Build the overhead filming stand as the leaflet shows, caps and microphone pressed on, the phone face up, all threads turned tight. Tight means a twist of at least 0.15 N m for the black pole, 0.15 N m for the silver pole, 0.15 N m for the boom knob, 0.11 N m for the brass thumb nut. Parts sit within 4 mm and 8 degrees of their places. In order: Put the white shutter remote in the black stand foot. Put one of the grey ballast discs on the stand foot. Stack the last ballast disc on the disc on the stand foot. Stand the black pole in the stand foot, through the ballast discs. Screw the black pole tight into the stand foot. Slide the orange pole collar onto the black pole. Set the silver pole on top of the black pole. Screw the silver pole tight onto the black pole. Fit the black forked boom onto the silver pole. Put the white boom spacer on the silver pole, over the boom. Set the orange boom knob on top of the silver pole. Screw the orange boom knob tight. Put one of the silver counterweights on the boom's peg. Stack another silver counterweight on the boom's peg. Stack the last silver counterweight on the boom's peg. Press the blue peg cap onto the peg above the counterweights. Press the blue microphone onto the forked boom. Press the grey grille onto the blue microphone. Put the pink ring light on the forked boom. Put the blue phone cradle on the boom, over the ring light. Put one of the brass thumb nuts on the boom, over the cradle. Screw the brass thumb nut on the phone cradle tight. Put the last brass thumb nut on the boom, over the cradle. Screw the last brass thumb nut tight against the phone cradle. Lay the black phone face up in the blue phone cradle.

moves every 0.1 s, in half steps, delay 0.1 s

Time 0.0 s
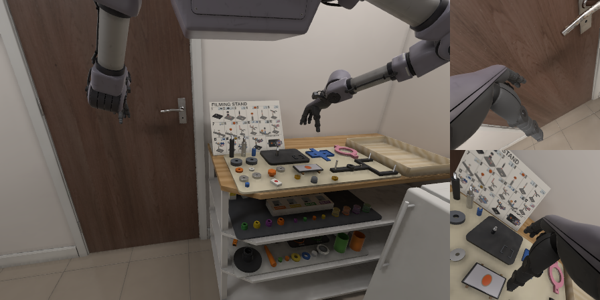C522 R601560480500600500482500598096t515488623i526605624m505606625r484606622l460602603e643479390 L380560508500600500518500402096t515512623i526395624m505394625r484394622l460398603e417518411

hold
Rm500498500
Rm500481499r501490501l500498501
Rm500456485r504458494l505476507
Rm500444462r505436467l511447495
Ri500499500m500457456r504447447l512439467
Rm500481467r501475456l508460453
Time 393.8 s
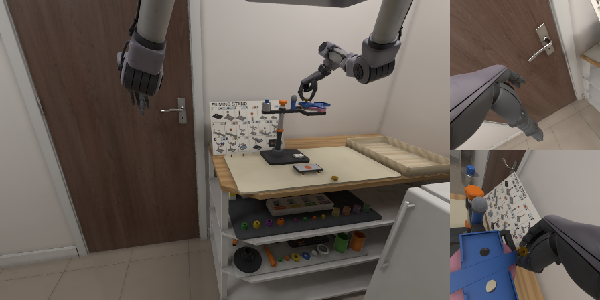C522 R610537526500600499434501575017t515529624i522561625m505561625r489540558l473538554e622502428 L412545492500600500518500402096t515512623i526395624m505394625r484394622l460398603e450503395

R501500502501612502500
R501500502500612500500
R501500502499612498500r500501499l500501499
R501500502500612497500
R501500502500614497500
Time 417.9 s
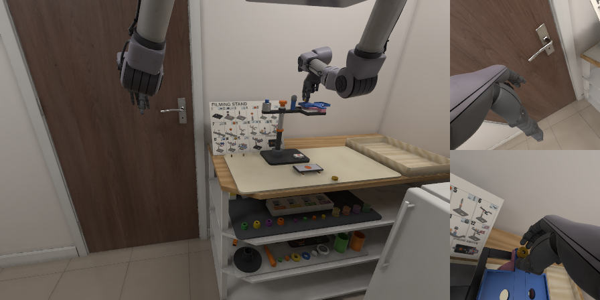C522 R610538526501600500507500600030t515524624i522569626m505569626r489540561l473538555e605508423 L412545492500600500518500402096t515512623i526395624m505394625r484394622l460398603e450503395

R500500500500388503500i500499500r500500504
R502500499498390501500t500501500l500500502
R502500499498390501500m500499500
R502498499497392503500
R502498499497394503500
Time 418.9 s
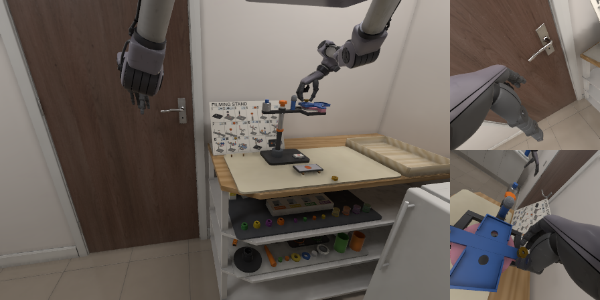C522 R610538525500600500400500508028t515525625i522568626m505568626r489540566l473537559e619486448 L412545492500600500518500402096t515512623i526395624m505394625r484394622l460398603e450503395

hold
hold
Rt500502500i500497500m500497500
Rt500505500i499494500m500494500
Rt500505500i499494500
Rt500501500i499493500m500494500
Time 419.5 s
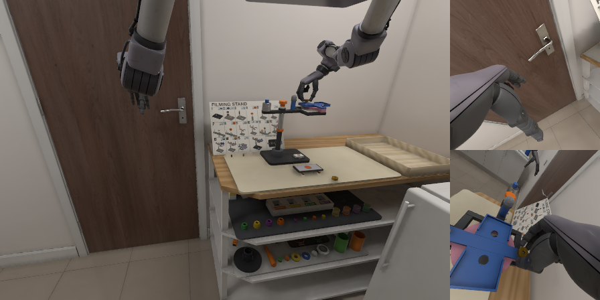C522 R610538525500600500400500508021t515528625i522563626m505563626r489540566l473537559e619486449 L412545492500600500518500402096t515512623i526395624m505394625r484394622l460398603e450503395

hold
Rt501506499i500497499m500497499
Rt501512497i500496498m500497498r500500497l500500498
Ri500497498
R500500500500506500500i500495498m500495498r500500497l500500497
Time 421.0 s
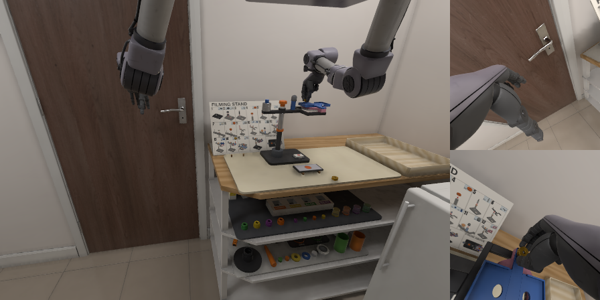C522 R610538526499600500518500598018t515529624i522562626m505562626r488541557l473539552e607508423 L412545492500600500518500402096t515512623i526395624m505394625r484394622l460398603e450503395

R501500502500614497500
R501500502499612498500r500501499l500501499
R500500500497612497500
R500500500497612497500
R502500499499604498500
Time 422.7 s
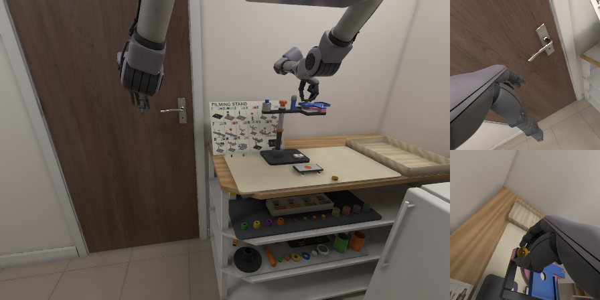C522 R610538526500600500599500511021t515527625i522563625m505563626r488543556l472540551e586494443 L412545492500600500518500402096t515512623i526395624m505394625r484394622l460398603e450503395

R497500500500392500500t500497500i500503500m500503500
R499500498500390500500t500496500i501506500m500506500r500499503l500499502
R500500500500390500500t500498500i500505500m500504500r500499505l500499504
R500500500501388502500i500503500r500499505l500499505
R500498500501388502500t500501500r500499506l500499505
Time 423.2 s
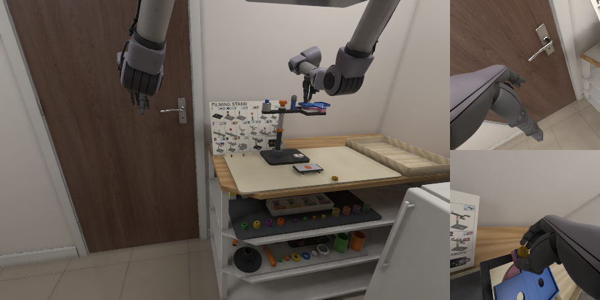C522 R610538526501600499547500588030t515524625i522569625m505568626r488542559l473539553e597507426 L412545492500600500518500402096t515512623i526395624m505394625r484394622l460398603e450503395

R500498500501386502500i500499500r500499505l500499505
R500500500500390503500r500499504
R499500498498388501500r500499503
R500500497498390501500
R502498499500388503500
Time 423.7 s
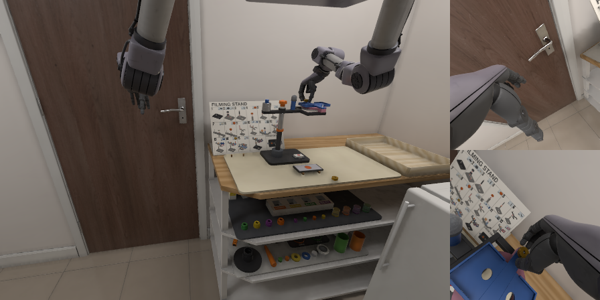C522 R610538525502600500441501580028t515525625i522568625m505568626r489540566l473538559e621502428 L412545492500600500518500402096t515512623i526395624m505394625r484394622l460398603e450503395

R503498500498388504500
R503498500497396503500
R500496500498406501500
R499496498498442501500
hold
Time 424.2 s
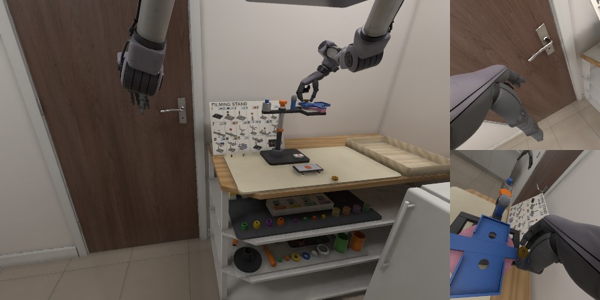C522 R610538526500600501401500512028t515525625i522568625m505568626r489540566l473538559e620489445 L412545492500600500518500402096t515512623i526395624m505394625r484394622l460398603e450503395

hold
R500500500498500501500
hold
hold
Rt500503500i500498500m500497500
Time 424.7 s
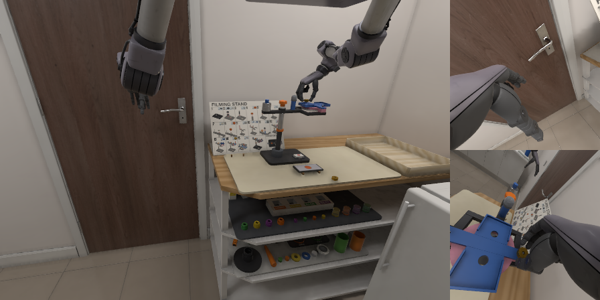C522 R610538525500600500400500508028t515525625i522568625m505568626r489540566l473538559e619486449 L412545492500600500518500402096t515512623i526395624m505394625r484394622l460398603e450503395

Rt500506500i499495500m500494500
Rt500506500i499494500m500494500
Rt500501500i499494500m500493500
Ri499494499m500493499
Rt500503499i500498500m500498499
Rt501510498i500498499m500498498r500500499
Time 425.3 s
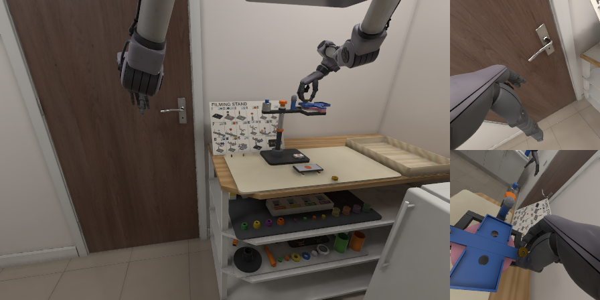C522 R610538525500600500400500508020t515526625i522561625m505561626r489540566l473538559e619486449 L412545492500600500518500402096t515512623i526395624m505394625r484394622l460398603e450503395

Rt501515497i500497499m500497498r500500497l500500498
R500500500500506500500t502516496i500495498m500494497
R498500501500538500500r500500497l500500497
R498500501500574500500r500500497
R498500501502594499500r500500497l500500498
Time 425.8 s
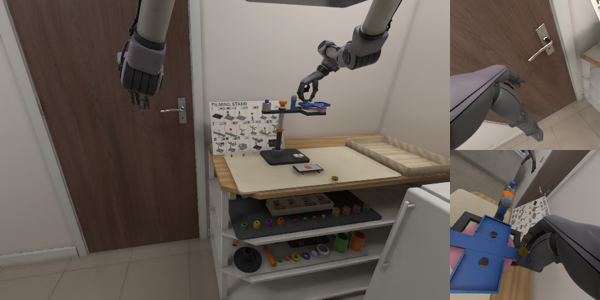C522 R610538525500600500403500526018t515529625i522562625m505562625r489540563l473538557e622492441 L412545492500600500518500402096t515512623i526395624m505394625r484394622l460398603e450503395

R498500501502604499500t501513496i500494498r500500497l500500498
R498500501501608502500
R500500503501608502500r500501497l500501498
R500500503503610500500
R501500502502612499500r500501498l500501498
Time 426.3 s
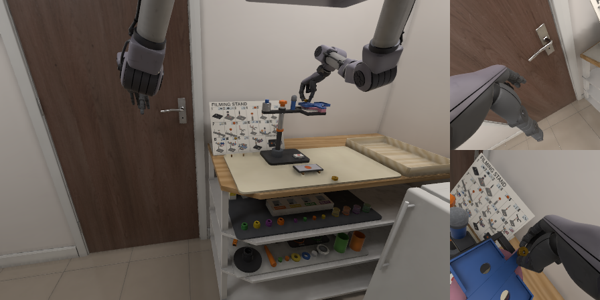C522 R610538526500600499455500589018t514529624i522562625m505562626r489540559l473538554e620504426 L412545492500600500518500402096t515512623i526395624m505394625r484394622l460398603e450503395

R501500502499608498500
R503500503499610498500r500501499l500501498
R503500503500610497500
R503500500500610497500
R503498500499610498500t503510498i500497499m500494498r500501499l500501499
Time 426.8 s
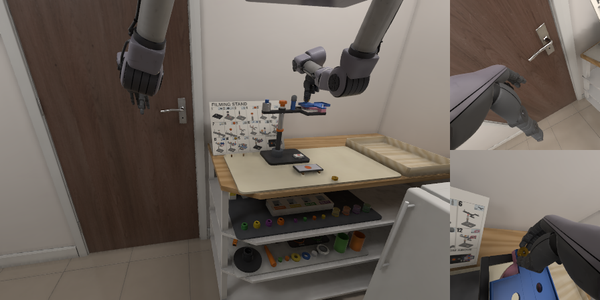C522 R610538526499600501559500581018t513529624i522561625m505562626r488542557l472540551e595507427 L412545492500600500518500402096t515512623i526395624m505394625r484394622l460398603e450503395

R503498500499610498500i500496499
R503498500499602498500t505512498i500495499m500494498
R502498499499590498500t505514497
R500498500499556498500t506514496i499493498
Rt505514496
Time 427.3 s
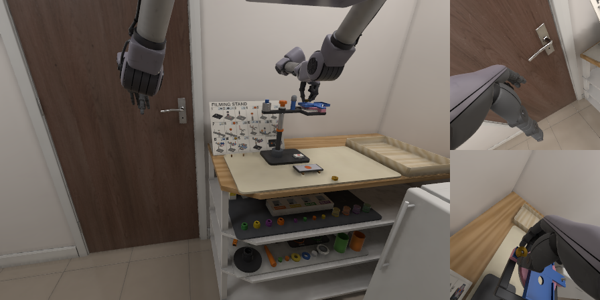C522 R611538526500600501600500510017t513529625i522562625m505560625r488543556l472540551e587496441 L412545492500600500518500402096t515512623i526395624m505394625r484394622l460398603e450503395

R500500500500504500500
hold
hold
hold
hold
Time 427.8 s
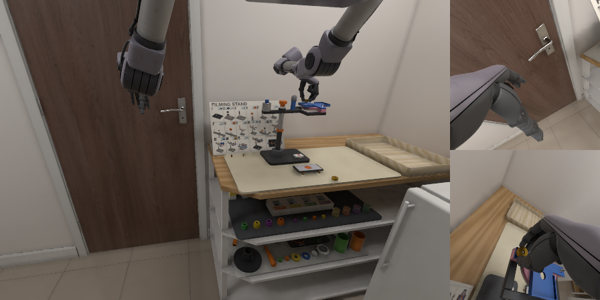C522 R611538526500600500600500501017t513529624i522562625m505561625r488543556l472540551e586494444 L412545492500600500518500402096t515512623i526395624m505394625r484394622l460398603e450503395

Rt503507499i500497499m500497499
R501500502500494500500t499500500i500499500m500499500
R501500502500464500500t500499500i500501500m500501500
R500500500500432500500
R499502498500410500500t501500500i500501500m500502500
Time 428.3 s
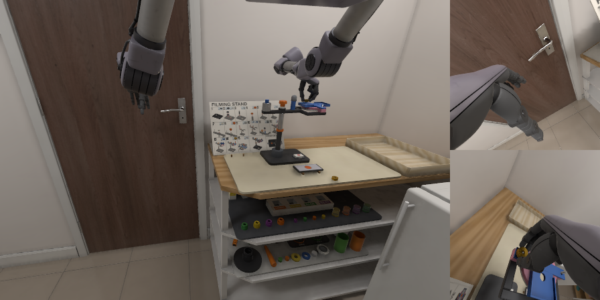C522 R611538526500600500598500519020t513527625i522563626m505562626r488543556l472540551e588499438 L412545492500600500518500402096t515512623i526395624m505394625r484394622l460398603e450503395

R499500498500404500500t500499500i500502500
R499500498500400500500t500496500i501505500m500506500
R497500500500398500500t501497500i501505500r500498505l500499504
R500500500500396500500t501499500r500499505
R500500500501398502500i500501500r500499505l500499504
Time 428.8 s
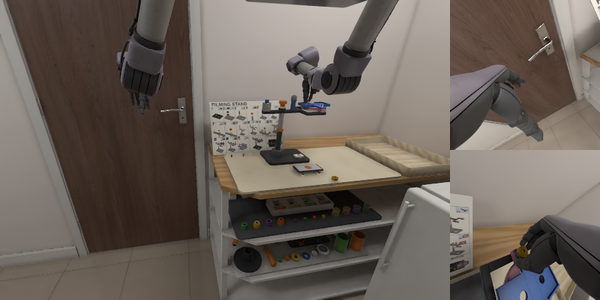C522 R610538526501600500546500589029t514524625i522568626m505568626r488541558l472540552e601508424 L412545492500600500518500402096t515512623i526395624m505394625r484394622l460398603e450503395

R499500498500398503500r500499506l500499504
R499500498498398501500l500499504
R500498500498396501500r500499504l500499504
R502500499500398503500t501500500
R502500499500402503500l500499501
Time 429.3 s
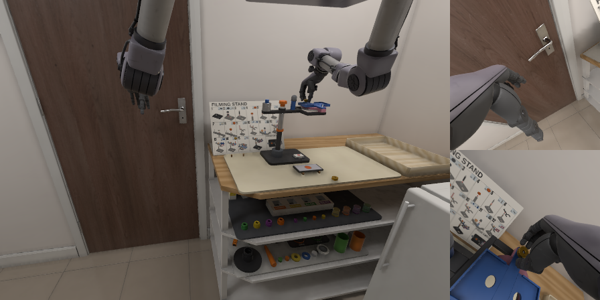C522 R610538526502600500466501594029t514525625i522569626m505569626r489540565l473538558e617505425 L412545492500600500518500402096t515512623i526395624m505394625r484394622l460398603e450503395

R502500499500414503500
R500498500500448503500
hold
R500500497498496501500
hold
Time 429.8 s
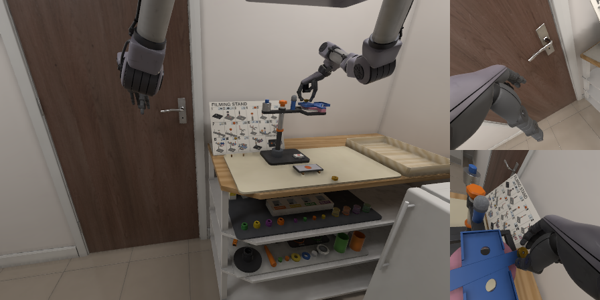C522 R610538526500600501419499558029t515525625i522569626m505569626r489540566l473537559e624497434 L412545492500600500518500402096t515512623i526395624m505394625r484394622l460398603e450503395

hold
Rt500503500i500497500m500497500
Rt500507500i499494500m500494500
Ri499494500
Rt500506500i499493500m500494500
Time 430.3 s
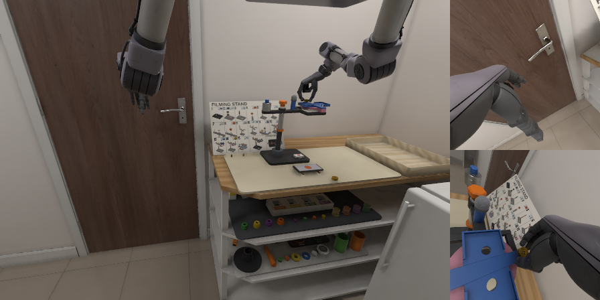C522 R610538525500600501418499558020t515529625i522564626m505564626r489540566l473537559e624497434 L412545492500600500518500402096t515512623i526395624m505394625r484394622l460398603e450503395

Rt500500499i499493499m500499499
Rt500509498i500496499m500496498
Rt502523492i499490496m500490495r500501498l500500498
Rt504535486i499485494m500484493r500500497
R501500502500504500500t503528489i499487495m500487494l500500497
R500500503500514500500r500500497
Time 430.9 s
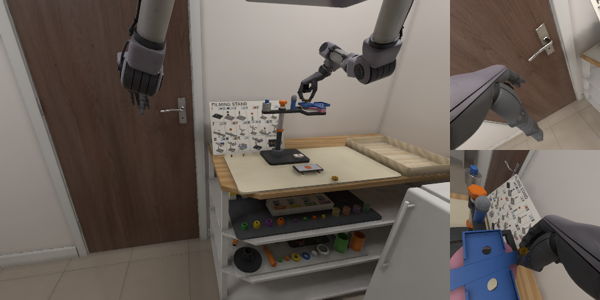C522 R610538525500600501419499558015t515531624i522561625m505563625r489540564l473537557e624497434 L412545492500600500518500402096t515512623i526395624m505394625r484394622l460398603e450503395

R500500503500526500500t503529489i499487495m500485494r500500497l500500498
R501498502500534500500t503532486i499485494m500484493l500500498
R501500502500536500500t505535484i499484494m500482492r500500497l500500498
R503500503500534500500t506536483i499484493m500481490l500501498
R503498503500534497500t508536483m500480490r500501497l500501498
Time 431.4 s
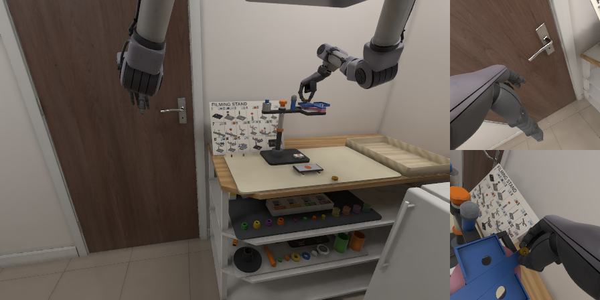C522 R609538525499600500438499578015t512532624i522560625m505564626r489540559l473538554e623501428 L412545492500600500518500402096t515512623i526395624m505394625r484394622l460398603e450503395

R504498502500536497500l500501498
R505498503500536500500
R505498503500536500500i499485494r500501498l500501499
R505498503500534497500
R505498503500536497500
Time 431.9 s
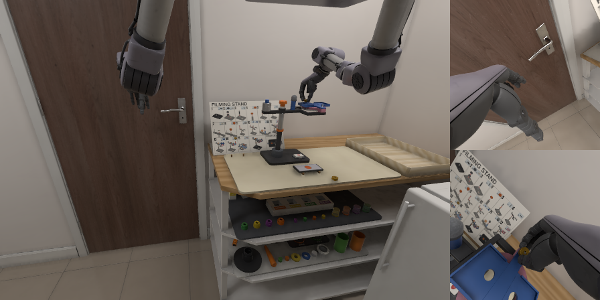C522 R609538525499600500462500593015t512532624i522559625m505564625r488542556l473539552e619504425 L412545492500600500518500402096t515512623i526395624m505394625r484394622l460398603e450503395

R505498503502534499500t510536483r500501500l500501499
R507498502502522499500
hold
hold
Rt507528488i499489496m500485493
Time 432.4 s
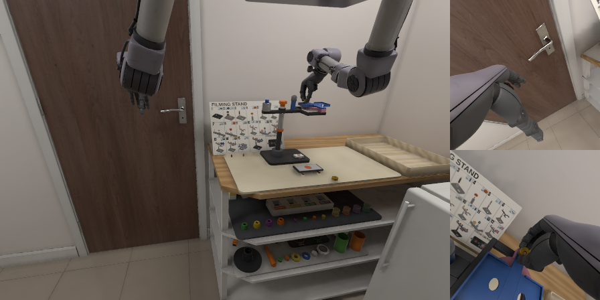C522 R609538526499600501479499598015t513531624i522559625m505564625r488543556l472540551e615507423 L412545492500600500518500402096t515512623i526395624m505394625r484394622l460398603e450503395

Rt502510497i500496499m500495498
Rt499500500i500501500m500501500
Rt499499500
Rm500501500
Rt500500499i500500499m500501500
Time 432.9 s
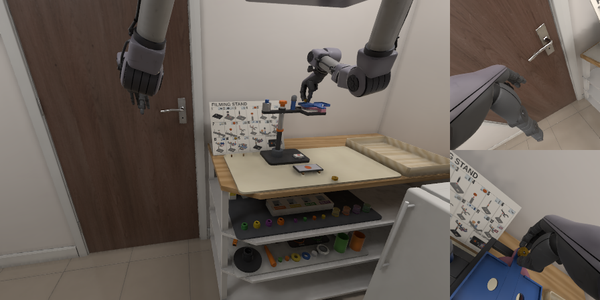C522 R610538526500600501480499598020t513529625i522562625m505565626r488543556l472540551e615507423 L412545492500600500518500402096t515512623i526395624m505394625r484394622l460398603e450503395

Rt500499499i500502499m500503500
R501494502t501494500i501507500m500506500r500499503l500499502
R502474499t502492500i501510501m500507500r500498506l500499504
R501452489500498500500t502494500i501508501m500504500r500497507l500499505
R506438459500488500500t501499500i500503501m500500499r500499506l500499505
R509440426498476501500m500499500r500500504l500499504
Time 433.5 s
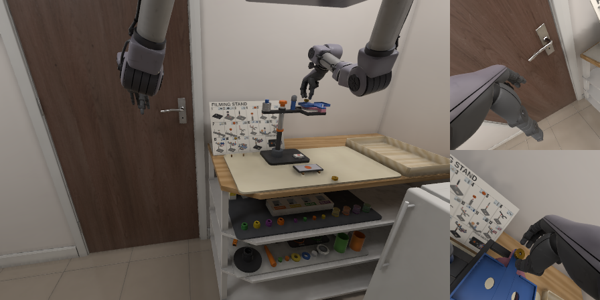C522 R610531524500600501479499598036t515521624i523572625m505572626r489540562l473539555e619506422 L412545492500600500518500402096t515512623i526395624m505394625r484394622l460398603e450503395

R512448397498466501500i500499500m500499500l500499503
R513460386498460501500r500500502l500499502
R515478379498460501500
R516494376497456500500
R513520383497450500500
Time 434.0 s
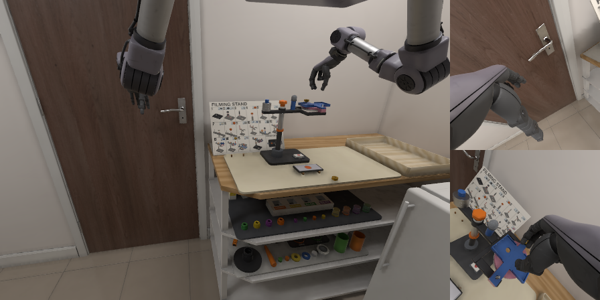C522 R614520496501600501449499586033t515522624i523571626m505571625r489540566l473537559e656492399 L412545492500600500518500402096t515512623i526395624m505394625r484394622l460398603e450503395

R510544399497446503500
R511570412498444504500
R512590420498442504500
R513600427498446501500
R513606430498446501500
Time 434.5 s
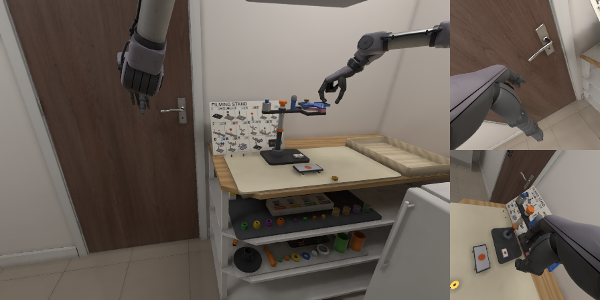C522 R617536472500600501414500552033t515522624i523571626m505571625r489540566l473537559e673472389 L412545492500600500518500402096t515512623i526395624m505394625r484394622l460398603e450503395

R514608432498446501500
R512602436500448500500
R514602437499444498500
R512602441499442498500
R511598453500450500500
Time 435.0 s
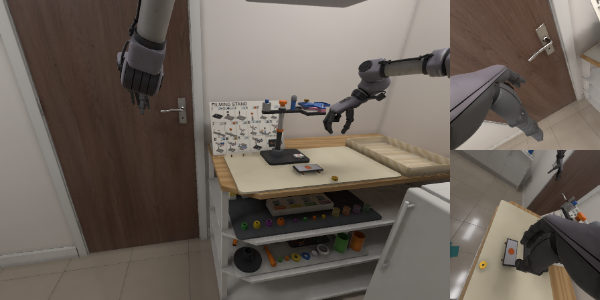C522 R620562456500600500401500510033t515522624i523571626m505571625r489540566l473537559e662488382 L412545492500600500518500402096t515512623i526395624m505394625r484394622l460398603e450503395

R508598460500464500500
R506604469499480498500
R504608479
R503592487
R503566495
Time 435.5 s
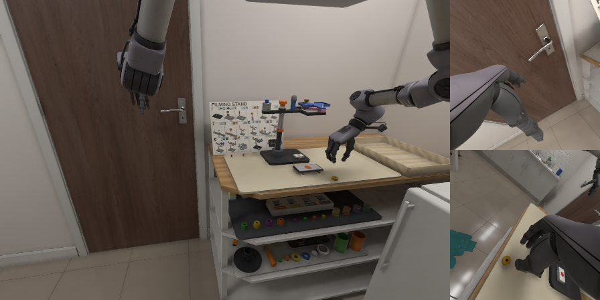C522 R622592446499600499402499482033t515522624i523571626m505571625r489540566l473537559e640506384 L412545492500600500518500402096t515512623i526395624m505394625r484394622l460398603e450503395

R503532500
R500510500502500499500
hold
hold
hold
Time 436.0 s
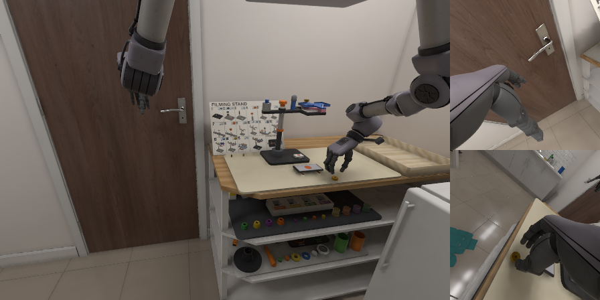C522 R622598445500600500402500482033t515522624i523571626m505571625r489540566l473537559e637507386 L412545492500600500518500402096t515512623i526395624m505394625r484394622l460398603e450503395

hold
hold
Rt500497500i500503500m500503500
Rt500496500i500504500m500504500
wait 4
R500512500
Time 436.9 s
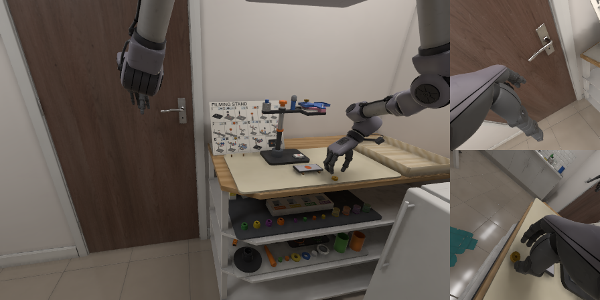C522 R622598445500600500402500482041t515519624i523575626m505575626r489540566l473537559e637507386 L412545492500600500518500402096t515512623i526395624m505394625r484394622l460398603e450503395

R501534502
R498544501
R497538500
R500526500
hold
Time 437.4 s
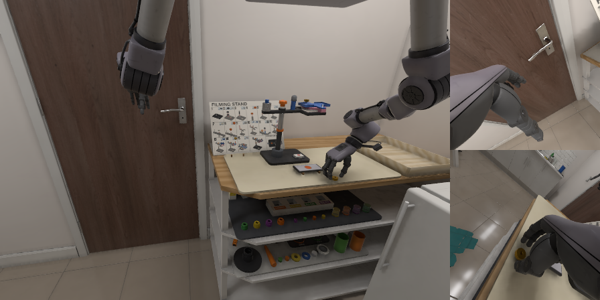C522 R622606445500600500402500482041t515519624i523575626m505575626r489540566l473537559e632510391 L412545492500600500518500402096t515512623i526395624m505394625r484394622l460398603e450503395

R500502500
hold
hold
Rt500505500i500496500m500496500
Rt500506500i499494500m500495500
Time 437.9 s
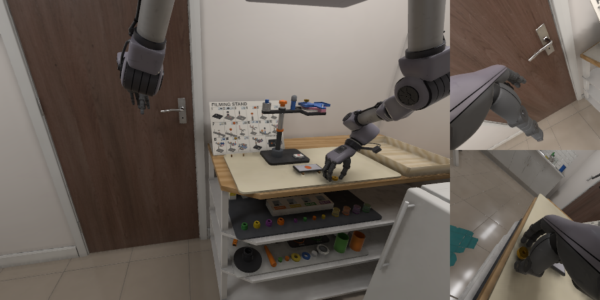C522 R622607445500600500402500482040t515519624i523574626m505574626r489540566l473537559e632510391 L412545492500600500518500402096t515512623i526395624m505394625r484394622l460398603e450503395

Rt500506500m500495500
Rt500505500i499494500m500494500
Rt500504500i499494500m500495500
Rt500504500i499494500m500494500
Rt500504500i499494500m500494500
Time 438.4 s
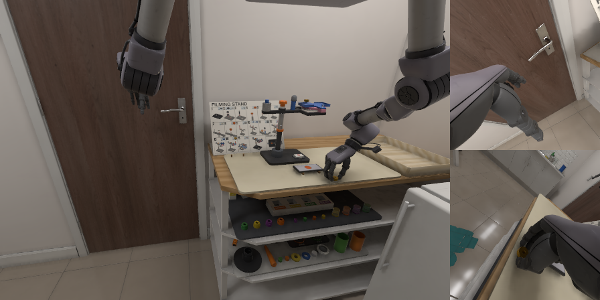C522 R622607445500600500402500482023t515527624i522564626m505566626r489540566l473537559e632510391 L412545492500600500518500402096t515512623i526395624m505394625r484394622l460398603e450503395

Rt500505500i499494500m500494500
Rt501500500i500499500m500494500
Rt501504499i500497499m500498499
Rt501510497i500496498m500497498r500500498l500500499
Rt501516496i499493498m500496497r500500497l500500497
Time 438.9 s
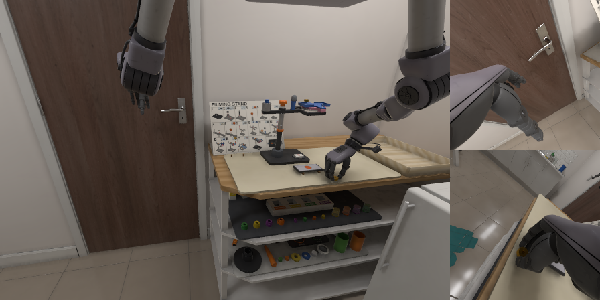C522 R622607445500600500402500482019t515528625i522562626m505562626r489540566l473537559e632510391 L412545492500600500518500402096t515512623i526395624m505394625r484394622l460398603e450503395

hold
Ri499492497m500494497r500500497
R500484500i499492497r500500497l500500498
R501460502l500500498
R500432510500502500500m500494498r500500497l500500498
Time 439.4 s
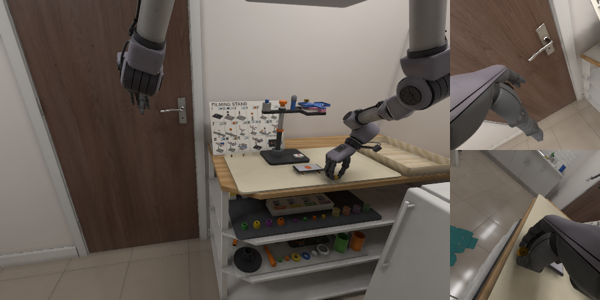C522 R622603446500600500402500482017t515529624i522561625m505562625r489540561l473537555e634509389 L412545492500600500518500402096t515512623i526395624m505394625r484394622l460398603e450503395

R499406527500504500500l500501498
R497388541500508500500
R496386549500510500500r500501497l500501498
R494386553498512501500
R495384558500512503500
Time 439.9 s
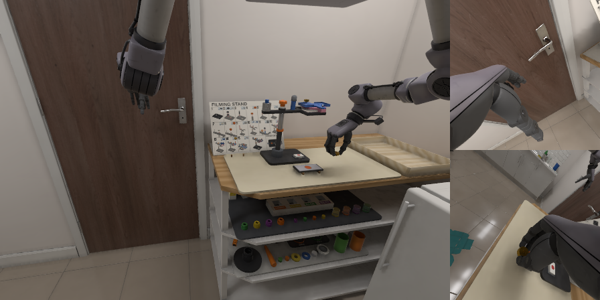C522 R621578454501600500401501488017t515529624i522561625m505562625r488541558l473538553e646502385 L412545492500600500518500402096t515512623i526395624m505394625r484394622l460398603e450503395

R495384561501512502500r500501499l500501499
R493388565500514500500
R491396569498514501500
R491400574500512503500
R489406581501510502500
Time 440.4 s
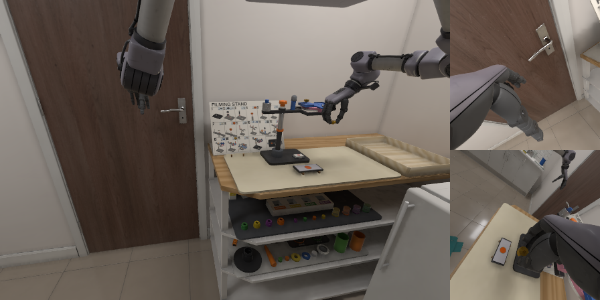C522 R619546473500600500400500501017t515529624i522561625m505562625r488542556l472539551e659490398 L412545492500600500518500402096t515512623i526395624m505394625r484394622l460398603e450503395

R485414587500510500500
R486426581500510500500
R489446566500508500500
R494470541
R495488517
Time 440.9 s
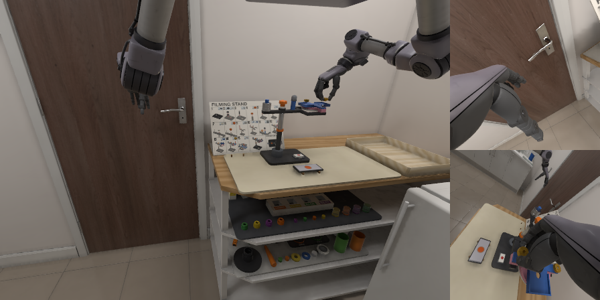C522 R617530491500600500400500508017t515529624i522561625m505562625r488542556l472539551e653491412 L412545492500600500518500402096t515512623i526395624m505394625r484394622l460398603e450503395

hold
hold
hold
hold
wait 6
R501516502
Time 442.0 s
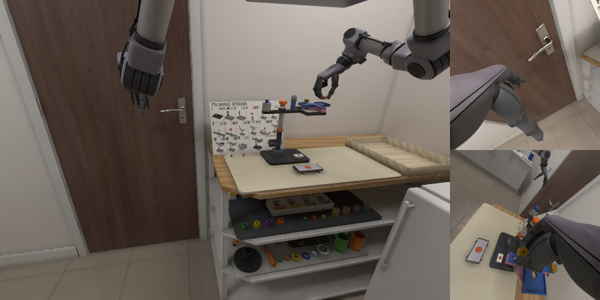C522 R616529492500600500400500508017t515529624i522561625m505562625r488542556l472539551e651492414 L412545492500600500518500402096t515512623i526395624m505394625r484394622l460398603e450503395

R504530502
R501532502
R500524500
R500518500
R500516500
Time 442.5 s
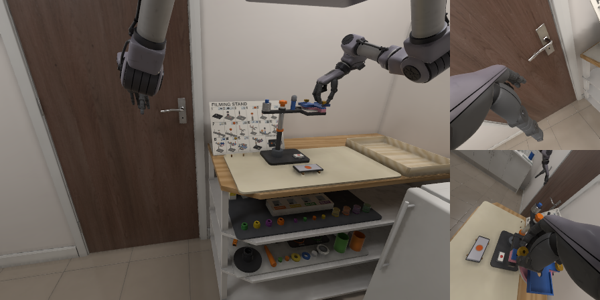C522 R617535492500600500400500508017t515529624i522561625m505562625r488542556l472539551e648494414 L412545492500600500518500402096t515512623i526395624m505394625r484394622l460398603e450503395

R500510500
hold
hold
R500502500500536500500
R501502502500572500500
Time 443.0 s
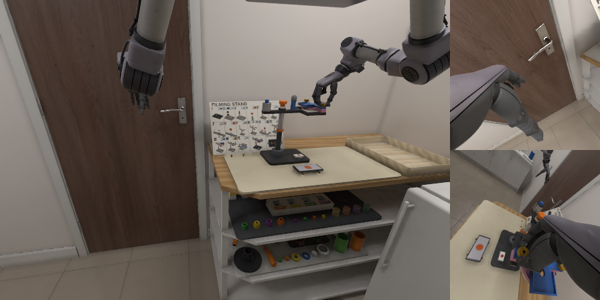C522 R617537492500600500400500508017t515529624i522561625m505562625r488542556l472539551e647495413 L412545492500600500518500402096t515512623i526395624m505394625r484394622l460398603e450503395

R502500499500594500500
R500500500500600500500
R500502500503602500500
R500502500503602500500
R501500502502602499500
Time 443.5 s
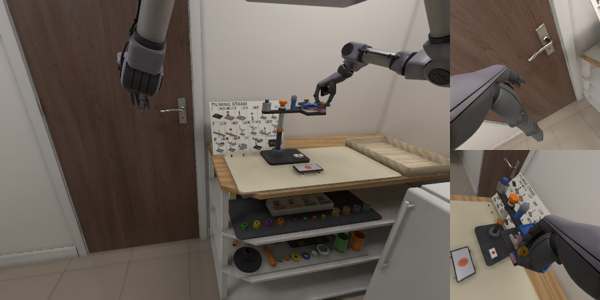C522 R617537492500600500436500577017t514530624i522562625m505562625r488542556l472539551e652497396 L412545492500600500518500402096t515512623i526395624m505394625r484394622l460398603e450503395

R501500502500604500500
R501500502502604499500
R503500500500604497500
R502502499499604498500
R503502500499602498500
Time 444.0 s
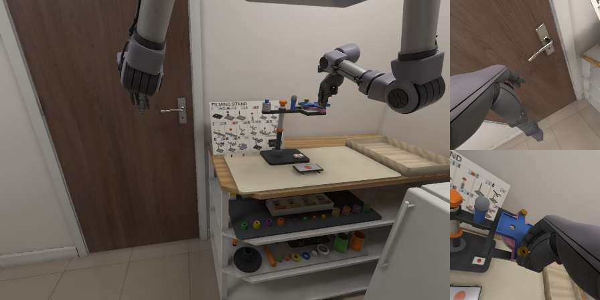C522 R617537492499600500532500595017t515530624i522562625m505562625r488542556l472539551e615515393 L412545492500600500518500402096t515512623i526395624m505394625r484394622l460398603e450503395

R502500499500604497500
R502500499500604497500
R502500499499596498500
R502500499499584498500
R502500499499552498500
